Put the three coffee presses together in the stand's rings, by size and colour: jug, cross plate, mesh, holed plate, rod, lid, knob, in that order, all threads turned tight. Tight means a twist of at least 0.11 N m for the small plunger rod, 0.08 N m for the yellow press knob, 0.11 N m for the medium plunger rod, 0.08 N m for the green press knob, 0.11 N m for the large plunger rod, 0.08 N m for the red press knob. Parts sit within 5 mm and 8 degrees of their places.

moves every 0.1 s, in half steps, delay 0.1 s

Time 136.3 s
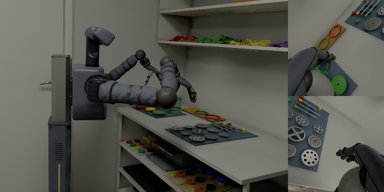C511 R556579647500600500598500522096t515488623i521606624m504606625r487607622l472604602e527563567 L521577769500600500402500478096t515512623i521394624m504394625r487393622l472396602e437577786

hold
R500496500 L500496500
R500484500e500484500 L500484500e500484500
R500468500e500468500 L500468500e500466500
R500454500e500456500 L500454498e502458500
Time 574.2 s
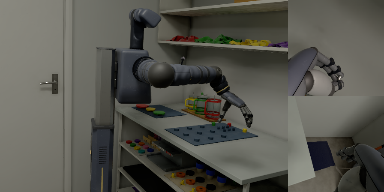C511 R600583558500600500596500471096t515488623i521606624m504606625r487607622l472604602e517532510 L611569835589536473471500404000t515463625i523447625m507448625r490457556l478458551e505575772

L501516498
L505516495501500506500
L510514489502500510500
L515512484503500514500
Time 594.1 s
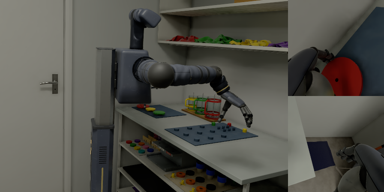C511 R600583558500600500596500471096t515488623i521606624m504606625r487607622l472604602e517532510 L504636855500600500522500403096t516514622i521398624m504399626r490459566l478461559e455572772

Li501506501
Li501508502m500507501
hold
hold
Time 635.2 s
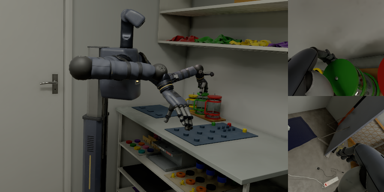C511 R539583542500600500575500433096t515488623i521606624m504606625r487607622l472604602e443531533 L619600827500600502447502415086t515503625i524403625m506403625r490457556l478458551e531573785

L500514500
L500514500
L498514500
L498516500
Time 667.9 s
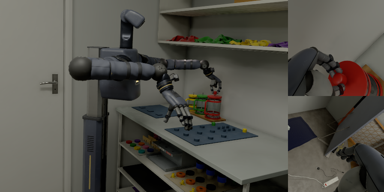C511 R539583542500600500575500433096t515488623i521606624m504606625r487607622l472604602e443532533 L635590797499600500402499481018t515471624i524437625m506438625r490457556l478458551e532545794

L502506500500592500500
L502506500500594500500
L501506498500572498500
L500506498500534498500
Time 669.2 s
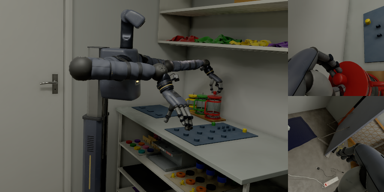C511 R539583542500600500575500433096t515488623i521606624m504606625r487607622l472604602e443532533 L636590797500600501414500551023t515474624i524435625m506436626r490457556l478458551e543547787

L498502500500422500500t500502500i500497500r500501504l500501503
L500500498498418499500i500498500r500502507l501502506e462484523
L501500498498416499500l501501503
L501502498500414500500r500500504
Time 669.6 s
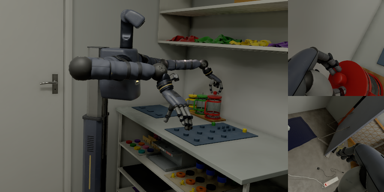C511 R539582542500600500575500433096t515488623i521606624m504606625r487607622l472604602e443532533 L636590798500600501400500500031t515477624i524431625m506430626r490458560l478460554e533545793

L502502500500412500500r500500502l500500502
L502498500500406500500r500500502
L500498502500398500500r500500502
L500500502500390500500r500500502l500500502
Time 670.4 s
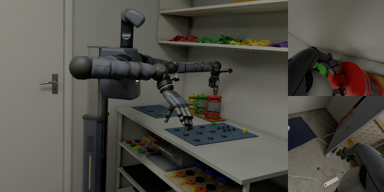C511 R539583542500600500575500433096t515488623i521606624m504606625r487607622l472604602e443531533 L636590798501600500488500401032t515477624i524430625m506430626r490460566l478460559e552549778

hold
L496500501
hold
hold
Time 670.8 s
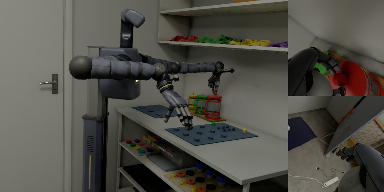C511 R539583542500600500575500433096t515488623i521606624m504606625r487607622l472604602e443531533 L636590798500600500496500400032t515477624i524430625m506430626r490460566l479461560e554548776

Lt500496500i500505500m500506500
hold
Lt500496500m500506500
Lt500496500i500504500m500504500
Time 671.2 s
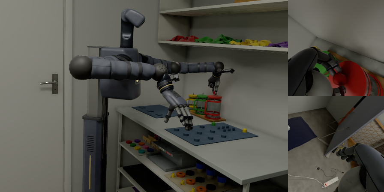C511 R539583542500600500575500433096t515488623i521606624m504606625r487607622l472604602e443531533 L636590797500600500496500400025t515474624i524434625m506434626r490460566l479461560e554549776

hold
Lt501500500i500501500
L500504500t501495499i499502499m500504498r500500499l500500499
L500506500t501489497i499505498m500506497r500500497l500500497
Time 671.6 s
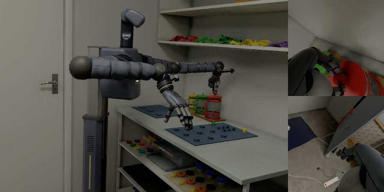C511 R539583542500600500575500433096t515488623i521606624m504606625r487607622l472604602e443531533 L636590798500600500496500400022t515473624i524436626m506437626r490460566l479461560e554548776

L501506498t501486496i499506498m500507497l501500497
L501506498r500500497
Li499507499m500507498r500500497l501499497
Lr500500497
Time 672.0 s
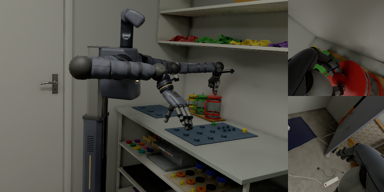C511 R539583542500600500575500433096t515488623i521606624m504606625r487607622l472604602e443531533 L636591797500600500496500400019t515471624i524437625m506438625r490460563l479461557e554549776

L502504501500512500500i499507498r500500497
L502504501500546500500m499507497r500500497l500500498
L500506500500578500500
L498506500498592500500r500499497l500500498
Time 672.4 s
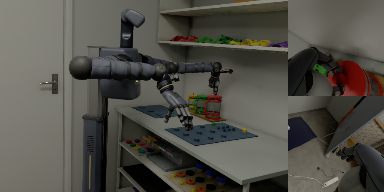C511 R539583541500600500575500433096t515488623i521606624m504606625r487607622l472604602e443531533 L636591797500600500474500403018t515471624i524437625m506438625r490460559l479460554e550549779

L500504500498594500500
L500504500500594500500
L500506498500594500500r499499499l500499499
L500506498500594500500
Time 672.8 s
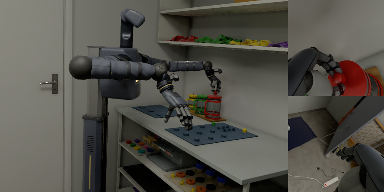C511 R539583542500600500575500433096t515488623i521606624m504606625r487607622l472604602e443531533 L636591798499600500418500442018t515470624i524437625m506438625r491459557l479460552e537548791

L500506500500594500500
L502506500498594500500r500498499l500499499
L502504501498594500500
L502506501500594498500
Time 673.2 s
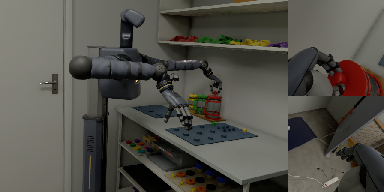C511 R539583542500600500575500433096t515488623i521606624m504606625r487607622l472604602e443531533 L636591798499600500400499508018t515470624i524437625m506438625r490458556l478459551e533547793

L500506500500582498500
L500504498500548498500
hold
hold
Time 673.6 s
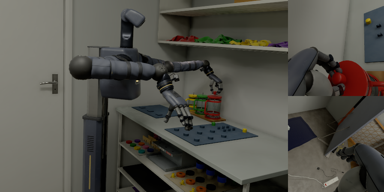C511 R539583541500600500575500433096t515488623i521606624m504606625r487607622l472604602e443531533 L636591798501600500415500552018t515471624i524437625m506439625r490457556l478458551e543549786

L500502498t500489497m500505498
L500500500t500495499i500503499m500502499
L500498500t500501500i500499500m500499500
L500496500500496502500t500502500i500498500m500498500
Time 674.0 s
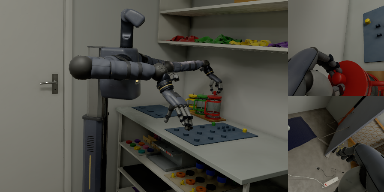C511 R539583542500600500575500433096t515488623i521606624m504606625r487607622l472604602e443531533 L636591798500600500415500552019t515471624i524437625m506438625r490457556l478458551e543549786

L500496500500466502500t500503500i500497500m500497500
L500496500500434500500t500503500i500496500m500497500
L498496500500422498500i500497500
L498496499500420498500i500498500m500496500r500501502l500501501
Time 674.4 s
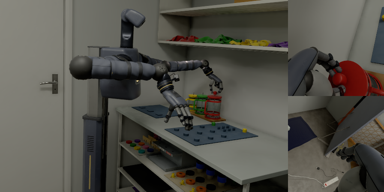C511 R539583542500600500575500433096t515488623i521606624m504606625r487607622l472604602e443531533 L636590798499600501403499522026t515475624i524433625m506435625r490457556l478458551e537549790

L500498498500418498500i500498500r500502504l500501503
L501500498500412500500m500497500r500501503l500502506
L502500500498406500500r500501506l501501505
L502498500500402498500r500501505l500501502
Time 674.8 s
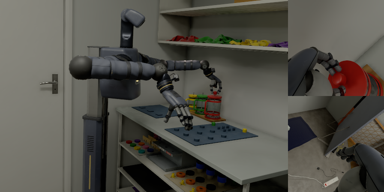C511 R539583542500600500575500433096t515488623i521606624m504606625r487607622l472604602e443531533 L636590797500600500408500460030t515475624i524431625m506431625r490459559l478460555e532547793

L500500500500396500500r500501505l501500502
L502500501500390500500r500500502
L502500500500388500500r500500502
L500500498500404502500l500500502
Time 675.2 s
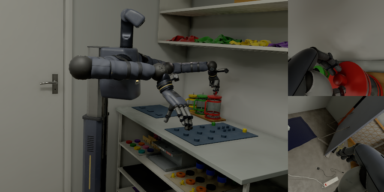C511 R539583542500600500575500433096t515488623i521606624m504606625r487607622l472604602e443531533 L636590798501600500463500407030t515476624i524431625m506431625r490460565l479461557e543551785

L497500497500448502500
L498500499500484502500
hold
hold
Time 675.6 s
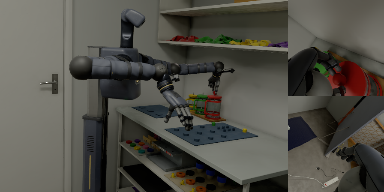C511 R539583542500600500575500433096t515488623i521606624m504606625r487607622l472604602e443531533 L636590797500600501496501400030t515476624i524431625m506431625r490460566l479461559e554551775

hold
Lt500499500i500501500m501502500
Lt500497500i500504500m501504500
Lm500505500
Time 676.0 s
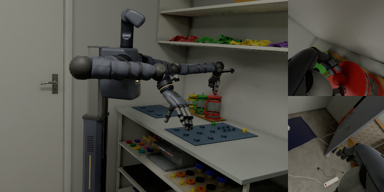C511 R539583542500600500575500433096t515488623i521606624m504606625r487607622l472604602e443531533 L636590797500600501496501400029t515475624i524431625m506432625r490460566l479461559e554551775

Lt500497500i500504500m500505500
Lt500497500i500504500m500504500
Li500504500
L500502500t501500500i500499500m500501499
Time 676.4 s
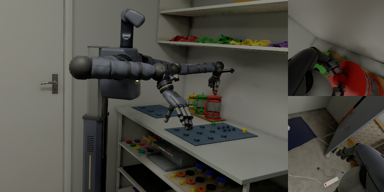C511 R539583542500600500575500433096t515488623i521606624m504606625r487607622l472604602e443531533 L636590797500600500496500400021t515472624i524436625m506436625r490460566l479461559e554551775

Lt500495499i499501500m500503499r500500499l500500499
L500504500t501491498i499503499m500505498r500500497l501500497
Lt501489497i499504499
L500504500t501489497i499504498m499506498r500500497
Lt501489497i499505499r500500497l500500498
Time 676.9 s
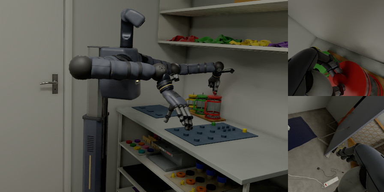C511 R539583542500600500575500433096t515488623i521606624m504606625r487607622l472604602e443531533 L636590797500600501496501400019t515471624i523437625m507437625r490460563l479461556e554551775

L500504500l500500498
Lr500500497l500499498
L500504500500502500500r500500497l500499498
L500506500498532500500
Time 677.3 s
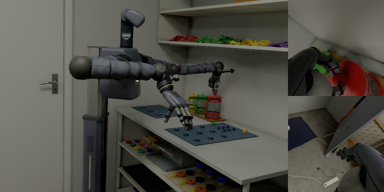C511 R539583542500600500575500433096t515488623i521606624m504606625r487607622l472604602e443531533 L636590797500600501496501400019t515470624i523437625m506437625r490460560l479460554e554551775

L500506500498568500500t500490497r500499497l500499498
L500504500500588500500
L500504500500592500500
L500506500499594502500i500505498r499499499l500499499
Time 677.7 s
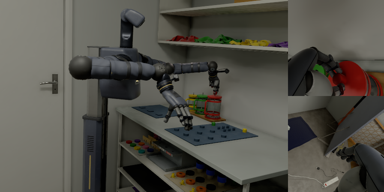C511 R539583542500600500575500433096t515488623i521606624m504606625r487607622l472604602e443531533 L636590797500600500449501414019t515470623i523437625m506437625r490459557l478459552e544552784

L500506500499594502500
L500506498500594500500
L500504500500594498500r500498499
L500506500498594500500
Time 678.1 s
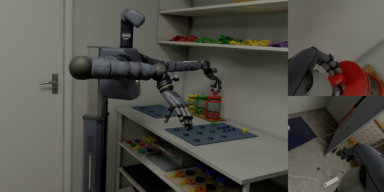C511 R539583542500600500575500433096t515488623i521606624m504606625r487607622l472604602e443531533 L636590797499600501406500467019t515470623i524437625m506437625r490458556l478458551e534549792

L500506502500594500500
L500504500500594500500
L500506500500590500500
L502506500498562499500
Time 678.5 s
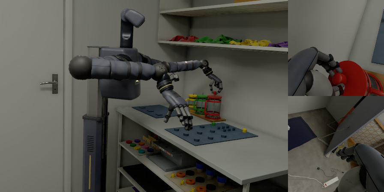C511 R539583541500600500575500433096t515488623i521606624m504606625r487607622l472604602e443531533 L636590798499600501406499535019t515470623i524437625m506437625r490457556l478458551e537550790

L501506498498528499500
hold
L500504500
Lt500491498i499503499m500505498
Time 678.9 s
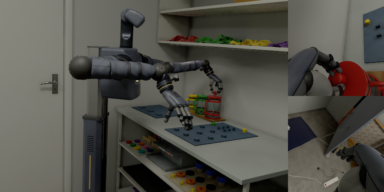C511 R539583542500600500575500433096t515488623i521606624m504606625r487607622l472604602e443531533 L636590797501600500415501553019t515471623i524437625m506437625r490457556l478458551e544550785

L500502500t500496499i500501499m500502499
L500500500t500501500i500499500m500499500
L500498500t500502500i500498500m500498500
L500498500500498502500t500503500i500497500m500497500
L500498502500470502500i500497500m500497500
L500498500500436500500m500497500
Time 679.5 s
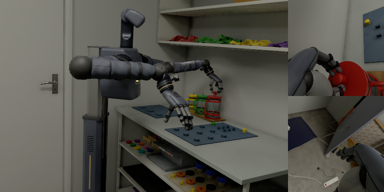C511 R539583542500600500575500433096t515488623i521606624m504606625r487607622l472604602e443531533 L636590797500600500415500552023t515473624i524435624m506435625r490457556l478458551e544550785

L498498499500420498500i500498500m500497500r500501502l500501501
L498500499500416498500m500497500r500502504l500502503
L500502498500416500500t500501501i500498501r500503505l501502506
L501502498500412500500m501499500r500501506l500501504
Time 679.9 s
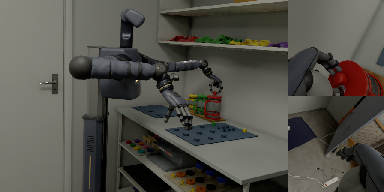C511 R539582542500600500575500433096t515488623i521606624m504606625r487607622l472604602e443531533 L635590798500600501400500501028t515474623i524432624m506431625r490458558l478459552e533550792

L501500498500406498500t500501501l500500502
L502498500500402498500i500499500r500499503l500500502
L502498501500394500500r500500502
L502500500498390500500r500500502
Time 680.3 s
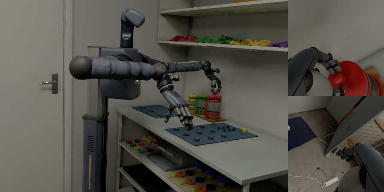C511 R539583542500600500575500433096t515488623i521606624m504606625r487607622l472604602e443531533 L636590797500600500422501437030t515476625i524431625m506431625r490459563l478460556e536551790

L501502498500388500500l501500501
L500500498500404502500r500501501l501500501
L499498496500448502500r500501501
L498500499l500501501
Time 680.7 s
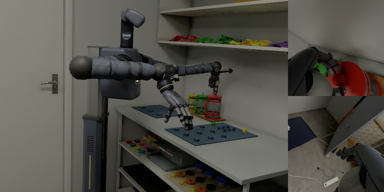C511 R539583542500600500575500433096t515488623i521606624m504606625r487607622l472604602e443531533 L636590797501600500489500401031t515476625i524430625m507431625r490459565l479460558e552554776

hold
hold
hold
Lt500497500i500502500m500502500
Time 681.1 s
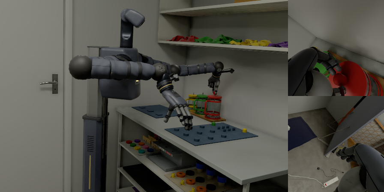C511 R539583542500600500575500433096t515488623i521606624m504606625r487607622l472604602e443531533 L636590798501600501496501400031t515476625i524430625m507431625r490460566l478461559e554554774

Lt500494500i500505500m500504500
Lm500504500
Lt500495500i500505500m500504500
Lt500500499i500504500m500504500
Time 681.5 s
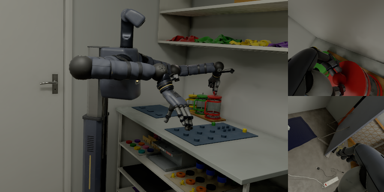C511 R539583542500600500575500433096t515488623i521606624m504606625r487607622l472604602e443531533 L636590797500600500496500400023t515472625i524434625m507434625r490460566l478461559e554554774

Lt501495498i499502499m500501499
L500502500t501489497i499503499m500503499r500500497l501499498
Lt502484496i499504498m499504498
L498502500t501486496i499505498m499505498r500500497l501499497
L500504500i499507498m500506497r500500497
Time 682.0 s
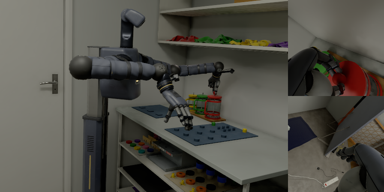C511 R539583542500600500575500433096t515488623i521606624m504606625r487607622l472604602e443531533 L636590797500600500496500400019t515469624i524435625m506435625r490460564l479460558e554554774

Lm500506498r500500497l500500498
Lr500500497l500500498
L499504502r500500497l500500498
hold
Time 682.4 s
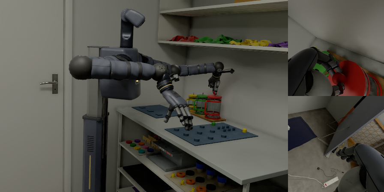C511 R539583542500600500575500433096t515488623i521606624m504606625r487607622l472604602e443531533 L636590797500600500496500400019t515469624i524436625m506435625r490460560l479460555e554554774

Lr500499497l500499498
L500506500
hold
Lr499499499l500499498
L499508502
L500508502499530502500
L500508502499568502500t500487497r500498499
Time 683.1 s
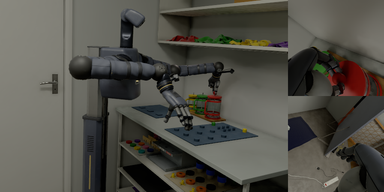C511 R539583541500600500575500433096t515488623i521606624m504606625r487607622l472604602e443531533 L636591797501600501496501400019t515469624i524436625m506435625r490459557l478458551e554554774

L499506502500588500500
L499506502500594500500
L500508502500594500500
L500506500498594500500
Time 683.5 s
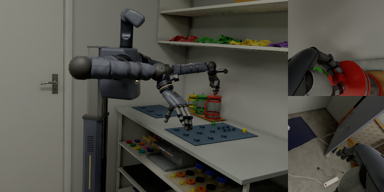C511 R538583542500600500575500433096t515488623i521606624m504606625r487607622l472604602e443531533 L636591797500600500441500419019t515469624i524436625m506435625r490457556l478458551e541554786

L500506500498594500500
L500508502500594500500
L500508502500594500500
L500506502500592500500
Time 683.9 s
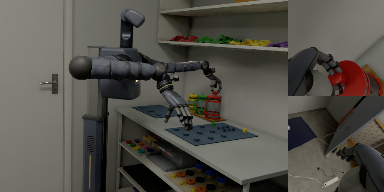C511 R539583542500600500575500433096t515488623i521606624m504606625r487607622l472604602e443531533 L635591797499600500403500476019t514469624i524436625m506435625r490457556l478458551e533551792

L502506501500592500500
L502508501500592500500
L502508500498564499500
L501506498498528499500
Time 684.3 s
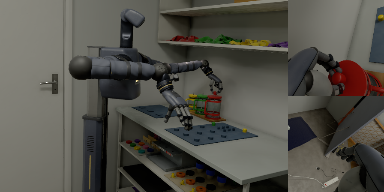C511 R539583542500600500575500433096t515488623i521606624m504606625r487607622l472604602e443531533 L635591798499600501409499542019t515469624i524436625m506435625r490457556l478458551e541552787

hold
hold
L502504500t501489497i499505499m500505498
L502502500t500495499i500502500m500502500
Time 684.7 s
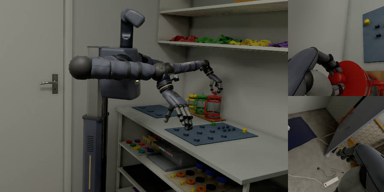C511 R539583542500600500575500433096t515488623i521606624m504606625r487607622l472604602e443531533 L635591798500600500415501553019t514469624i524436625m506435625r490457556l478458551e544552784

L502500500t500501500i500499500m500499500
L502500500500494500500t500502500i500498500m500498500
L500500500502462501500t500503500i500497500m500497500
L500500500502428501500t500503500i500496500m500496500
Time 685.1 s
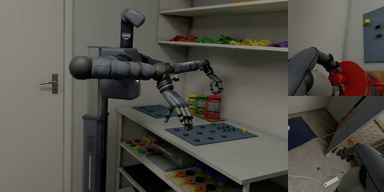C511 R539583542500600500575500433096t515488623i521606624m504606625r487607622l472604602e443531533 L636590797500600500414500551022t514472625i524435625m506434625r490457556l478458551e544552784

L498500499500416498500i500498500m500498500
L500498498497414497500t500503500i500499500m500499500r500501502l500501502
L501500498498414499500t501502500i500499500r500501504l500501503
L501500498500410500500m500499500r500503505l501502506
